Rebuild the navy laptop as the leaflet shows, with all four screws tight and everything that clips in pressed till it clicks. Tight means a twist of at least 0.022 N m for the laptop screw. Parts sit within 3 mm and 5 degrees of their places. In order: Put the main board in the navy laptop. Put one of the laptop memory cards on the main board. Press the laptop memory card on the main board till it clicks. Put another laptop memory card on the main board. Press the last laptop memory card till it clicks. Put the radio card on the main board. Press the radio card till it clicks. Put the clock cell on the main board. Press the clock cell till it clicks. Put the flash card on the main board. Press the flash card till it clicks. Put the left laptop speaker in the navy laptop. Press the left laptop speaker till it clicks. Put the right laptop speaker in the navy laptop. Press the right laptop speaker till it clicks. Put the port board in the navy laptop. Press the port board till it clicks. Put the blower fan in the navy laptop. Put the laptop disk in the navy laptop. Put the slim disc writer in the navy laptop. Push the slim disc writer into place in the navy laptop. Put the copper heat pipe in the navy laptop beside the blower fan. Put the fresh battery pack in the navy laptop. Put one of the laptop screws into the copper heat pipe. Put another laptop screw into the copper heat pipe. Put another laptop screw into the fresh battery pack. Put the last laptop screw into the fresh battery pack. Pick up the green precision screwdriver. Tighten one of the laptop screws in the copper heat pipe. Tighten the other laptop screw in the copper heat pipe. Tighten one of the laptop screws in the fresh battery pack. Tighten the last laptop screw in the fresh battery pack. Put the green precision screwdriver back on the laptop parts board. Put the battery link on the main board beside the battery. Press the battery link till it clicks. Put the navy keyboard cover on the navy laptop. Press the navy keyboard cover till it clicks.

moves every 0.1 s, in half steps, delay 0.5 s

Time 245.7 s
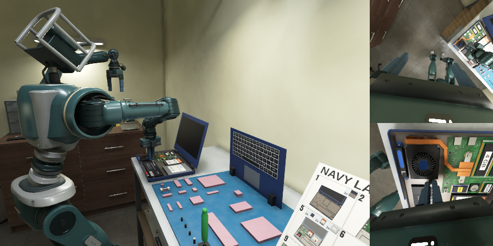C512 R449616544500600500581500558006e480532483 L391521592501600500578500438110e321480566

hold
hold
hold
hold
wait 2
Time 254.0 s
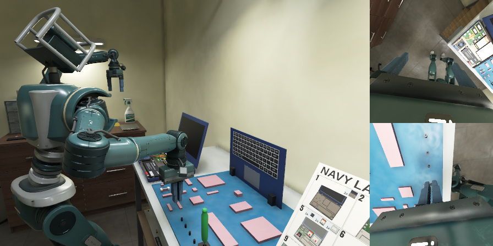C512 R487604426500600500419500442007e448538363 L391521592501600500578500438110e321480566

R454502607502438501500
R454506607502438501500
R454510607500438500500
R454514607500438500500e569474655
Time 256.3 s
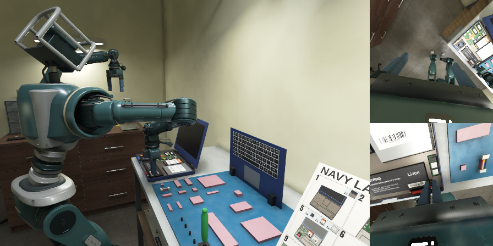C512 R459613490500600500537500407007e497528433 L391521592501600500578500438110e321480566

R498500499
hold
hold
R500504500
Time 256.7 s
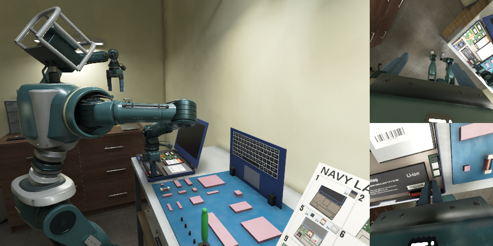C512 R459615491500600500537500407007e497529434 L391521592501600500578500438110e321480566

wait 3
R500502500
R500506500
hold
hold
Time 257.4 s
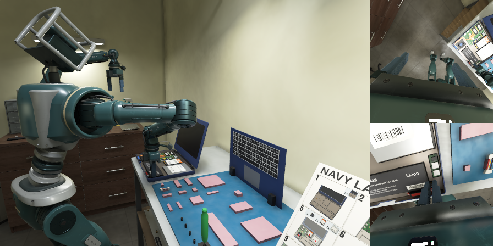C512 R459616491500600500537500407007e497529434 L391521592501600500578500438110e321480566

hold
R500502500
R500500500500500500506
hold
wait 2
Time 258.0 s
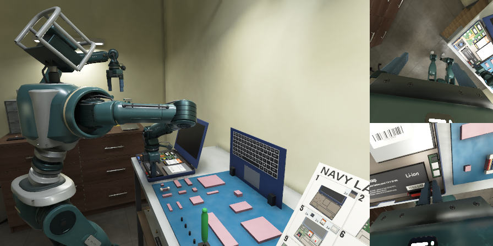C512 R459616491500600500537500407007e497530434 L391521592501600500578500438110e321480566

hold
hold
hold
hold
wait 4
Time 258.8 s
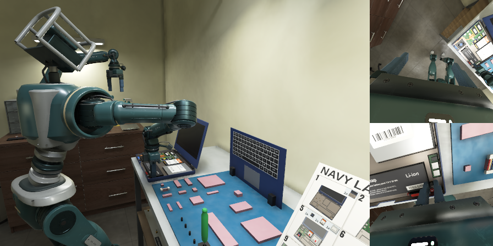C512 R459616491500600500537500407013e497530434 L391521592501600500578500438110e321480566

R500484500
R500470500500500500528
R503470495500498500500
R508478484500494500500
R520480456500484500500
R531476431500474500500
R542470407500466500500
R545468395498460499500
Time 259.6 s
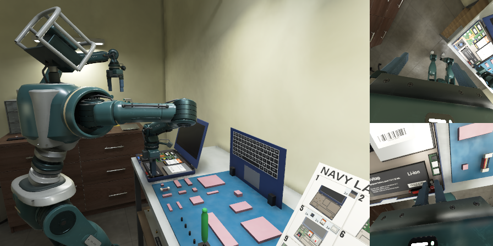C512 R459611490500600500538500407025e497528432 L391521592501600500578500438110e321480566

R548468390498458499500
R548468390498458499500e401540347
R548466390498458499500
R545466391498458499500
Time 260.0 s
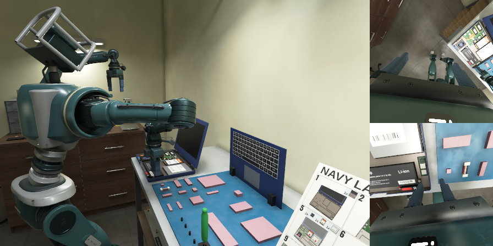C512 R465606477500600500553500415041e493527412 L391521592501600500578500438110e321480566

R548466390498458499500
R549466388497458501500e392532435
R549466388496458500500e405526453
R548466390498458499500
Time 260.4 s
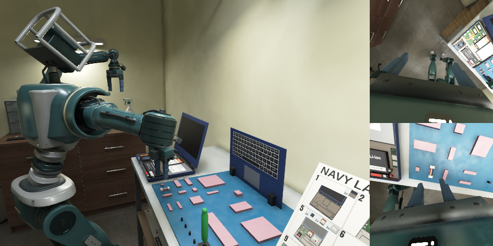C512 R474599455500600501576500435041e474535380 L391521592501600500578500438110e321480566

R550466391498458499500
R551466389498458499500e446478479
R550464391498458499500
R547464392498458499500e468464488
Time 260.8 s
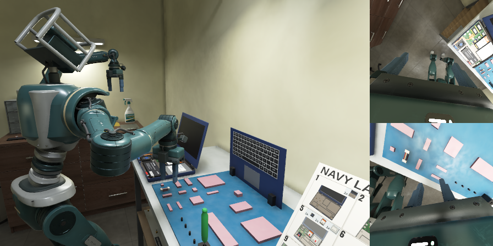C512 R484592432500600500592500460041e451542365 L391521592501600500578500438110e321480566

R547466392498458499500e480458492
R547466392498458499500e487470495
R547466396498458499500e496488498
R545468400498460499500e506490501
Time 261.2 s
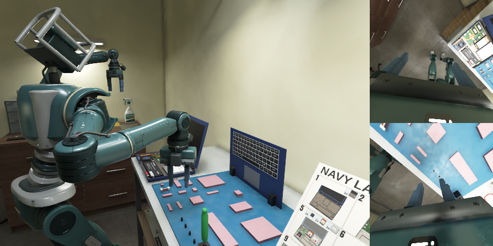C512 R494585410500600501599500489041e438539360 L391521592501600500578500438110e321480566

R534478421498468499500
R526484446498478499500
R515500472500488500500
R507512490500494500500
